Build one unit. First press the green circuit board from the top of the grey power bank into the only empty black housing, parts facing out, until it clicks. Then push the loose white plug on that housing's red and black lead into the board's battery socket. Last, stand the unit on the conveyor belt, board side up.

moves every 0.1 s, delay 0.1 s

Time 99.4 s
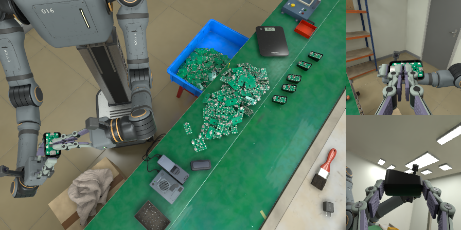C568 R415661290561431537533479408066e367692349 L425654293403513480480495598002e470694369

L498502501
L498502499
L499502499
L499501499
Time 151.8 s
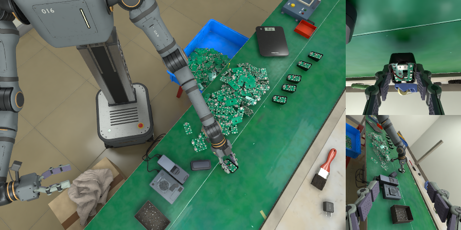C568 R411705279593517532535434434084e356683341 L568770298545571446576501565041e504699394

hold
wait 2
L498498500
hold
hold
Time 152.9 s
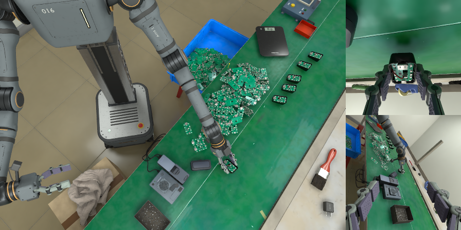C568 R411705279593517532535434434084e356683341 L568771298545571445577501564041e503699393

L500512503501500499500
L499512503
hold
hold
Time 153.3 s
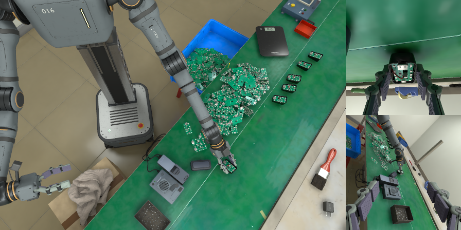C568 R411705279593517532535434434084e356683341 L568776298545571446577499564041e502697390

L499500502
hold
hold
hold
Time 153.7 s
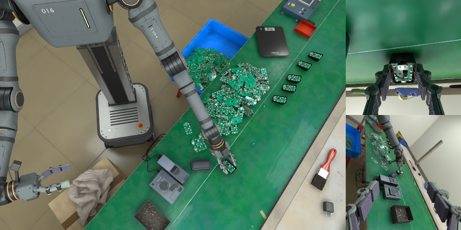C568 R411705279593517532535434434084e356683341 L568777299546571446577499564041e502697389

L499500502500500500519
hold
hold
hold
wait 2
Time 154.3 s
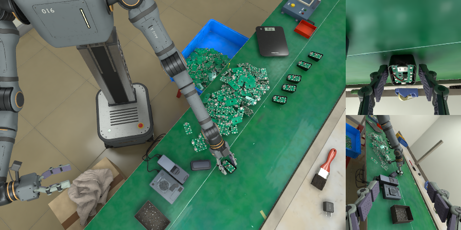C568 R411705278593517532535434434084e356683341 L568778299546571446577499564060e502697388

hold
hold
hold
L497489504
L494479507
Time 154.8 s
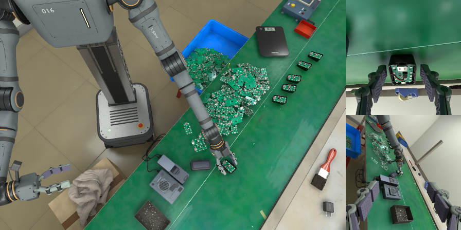C568 R411705279593517532535434434084e356683341 L568778299546571446577499564060e502697389

L490467512
L487460515
L486456516
L486456516500501500500
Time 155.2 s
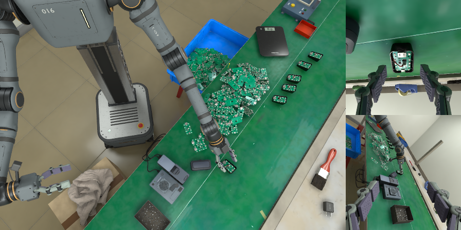C568 R411705279593517532535434434084e356683341 L566769302546571446577499564060e504701400

L487461514
L489468511
L492479507
hold
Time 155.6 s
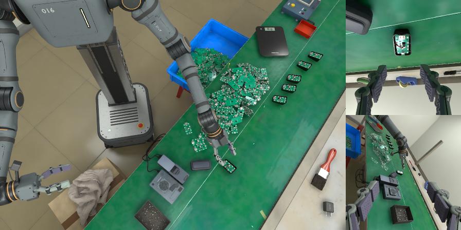C568 R411705279593517532535434434084e356683341 L562756306546571446577499563060e508701412

hold
hold
hold
hold
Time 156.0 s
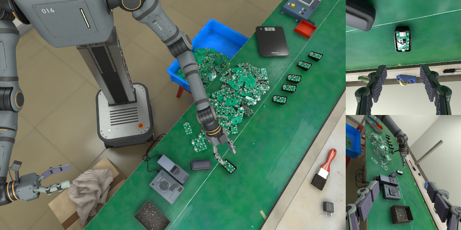C568 R411705279593517532535434434084e356683341 L561754307545571446577499563060e509701414

hold
hold
hold
hold
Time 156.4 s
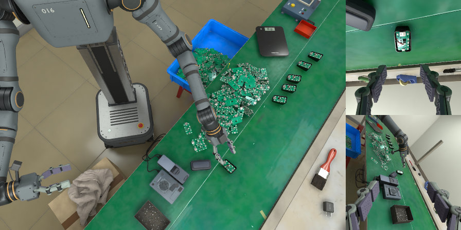C568 R411705279593517532535434434084e356683341 L561754307545571446577499563060e509701414

hold
hold
hold
hold
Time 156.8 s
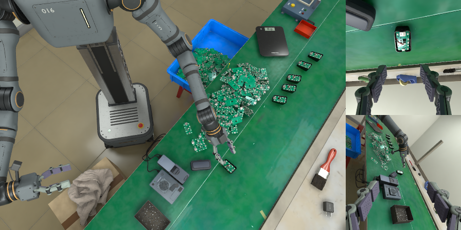C568 R411705279593517532535434434084e356683341 L561754307545571446577499563060e509701414

done
